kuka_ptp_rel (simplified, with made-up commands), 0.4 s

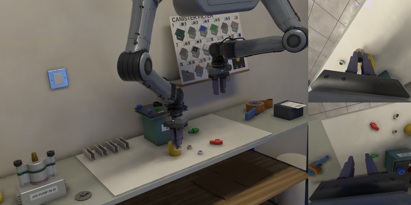R joints -35 13 -18 126 11 -88 11, 210 -190 238, 0 0 -100, -1 100 0, 34. L joints -23 31 -49 102 -2 -65 -4, 120 144 94, 0 1 -100, 88 48 1, 16. Torso joints 734. Base. Camera -977 865 651, 84 -48 -27, -52 -85 -9

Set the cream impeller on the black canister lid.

R: PTP_REL {A1 0.01, A2 0.03, A3 -0.09, A4 -0.01, A5 0.01, A6 0.02, A7 0.08}
L: PTP_REL {A1 2.37, A2 -4.94, A3 7.33, A4 8.66, A5 -9.87, A6 -13.69, A7 -5.08}
L: GRIP(9.5)
